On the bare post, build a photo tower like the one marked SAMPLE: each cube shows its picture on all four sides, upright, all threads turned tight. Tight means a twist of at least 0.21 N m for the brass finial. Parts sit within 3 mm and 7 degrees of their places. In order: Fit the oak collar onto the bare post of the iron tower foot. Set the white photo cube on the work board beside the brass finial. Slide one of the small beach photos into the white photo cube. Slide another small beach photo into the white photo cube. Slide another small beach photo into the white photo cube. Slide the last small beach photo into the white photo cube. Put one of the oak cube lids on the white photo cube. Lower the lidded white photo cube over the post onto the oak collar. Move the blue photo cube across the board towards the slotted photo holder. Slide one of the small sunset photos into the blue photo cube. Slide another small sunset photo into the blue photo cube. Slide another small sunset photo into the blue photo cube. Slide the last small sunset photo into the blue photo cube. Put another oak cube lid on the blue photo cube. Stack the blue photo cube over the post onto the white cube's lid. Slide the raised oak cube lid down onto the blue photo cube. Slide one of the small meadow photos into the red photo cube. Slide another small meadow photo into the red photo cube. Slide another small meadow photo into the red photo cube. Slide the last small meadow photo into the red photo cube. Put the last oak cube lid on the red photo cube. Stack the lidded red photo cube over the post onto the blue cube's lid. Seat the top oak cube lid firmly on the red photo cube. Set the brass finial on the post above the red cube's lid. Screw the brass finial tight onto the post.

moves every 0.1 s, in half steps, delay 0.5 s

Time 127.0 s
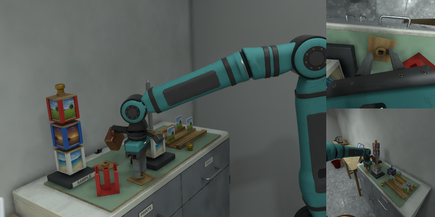C515 R471628492500600500469500405042

hold
hold
hold
hold
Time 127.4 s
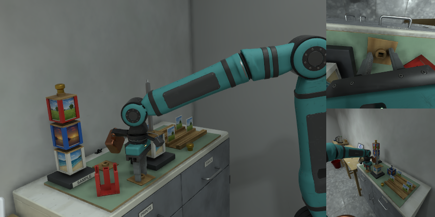C515 R472630493500600500469500405032

hold
R502464498
R509432498
R534412493
R570416486
R613440477
R649464473
R674480478
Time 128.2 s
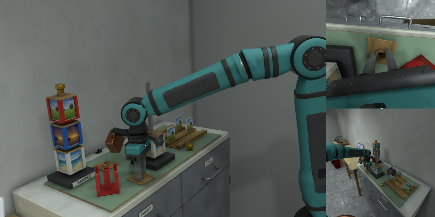C515 R472628493500600500469500405026

R685486495
R680484530
R663480570
R625476613
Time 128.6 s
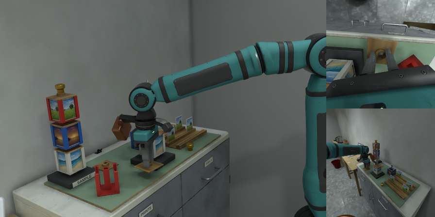C515 R482617491500600500469500405026

R583474647500502498500
R537472672502506498500
R500472682502514498500
R467474683502530498500
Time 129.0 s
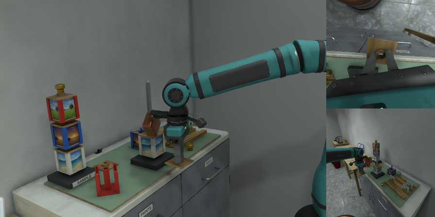C515 R508614491500600500469500405026

R441476680502546500500
R415480666502568500500
R396482652502584500500
R377486633502598498500
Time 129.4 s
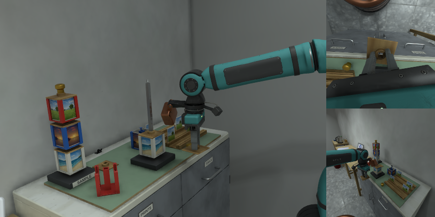C515 R521611511500600499468499405026

R363488616502608498500
R354492600502616500500
R352494587502620500500
R359496574502616500500
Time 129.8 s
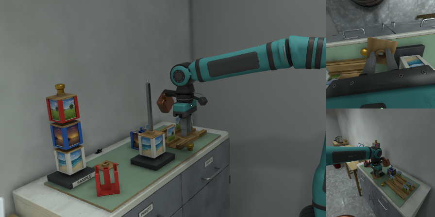C515 R512607537500600499446499416026

R372496565500606500500
R393498551500588500500
R420496538500568502500
R450496524500542502500
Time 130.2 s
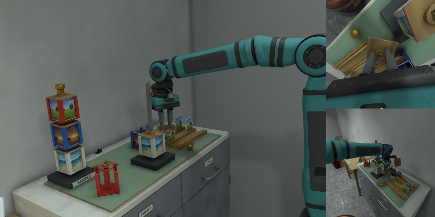C515 R492606554500600500410500457026

R475496511
hold
hold
hold
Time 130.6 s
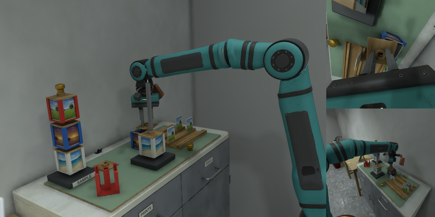C515 R473605564501600500400501510026

hold
hold
hold
R501498496
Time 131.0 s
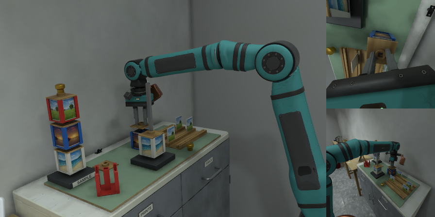C515 R468605566500600500403500523026

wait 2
R501508496
R501518496
R501526496
R501526496
R502518498
R502510498500500500516
hold
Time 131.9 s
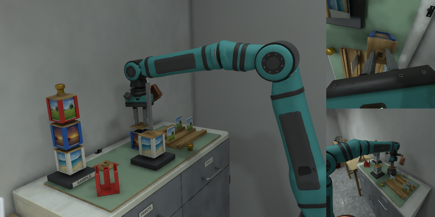C515 R468606566500600500403500523026

hold
hold
hold
hold
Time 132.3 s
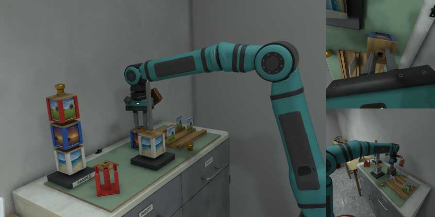C515 R468610566500600500403500523027

R501468496
R502442498500502500500
R504428499491506502500
R506434501482514506540
R509466506467522511540
R512494511456532515537
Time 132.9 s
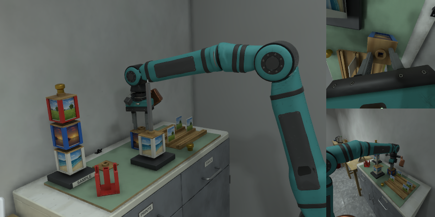C515 R468610566500600499403500523042

R514516513446536521500
R515526516444540525500
R513526515445538527500
R511524515451536526500
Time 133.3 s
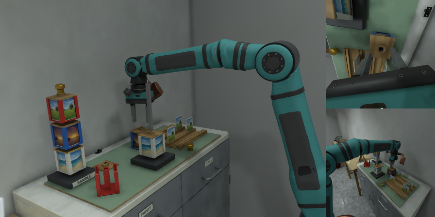C515 R468601566498600495404500527060

R510518512460530524500
R506512509472522518500
R505506505483514513500
hold
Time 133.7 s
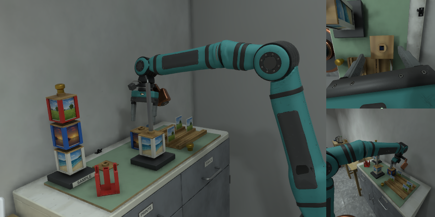C515 R470604568485594470410500544086

hold
hold
hold
R500520498
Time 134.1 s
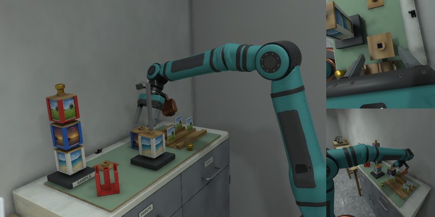C515 R471607570469584455418500557086

R500542498
R500558498
R500558498500502500500
R503540497
hold
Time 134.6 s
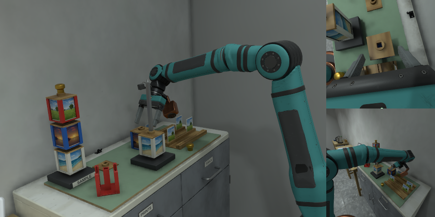C515 R471607571466582454419500559086

hold
R502500498500500500460
R500498498500500500460
R500498498500500500460
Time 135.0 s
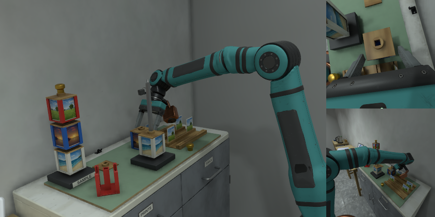C515 R471614571466582454419500559086

R500498498500500500490
R500498498500500500490
R500498498500500500490
hold
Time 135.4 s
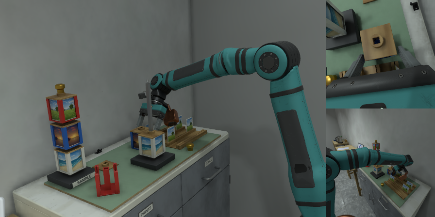C515 R471617571466582454420500560081

hold
hold
hold
R502466498
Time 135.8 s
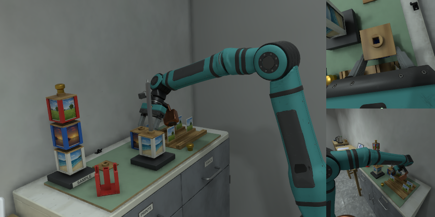C515 R471617571466582454420500560071

R502430498
R502382498
R503348497
R501328496
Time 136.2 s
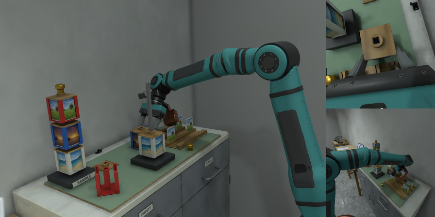C515 R471617571466582454420500559071

R501318496
R501316496
R501316496
R503316497
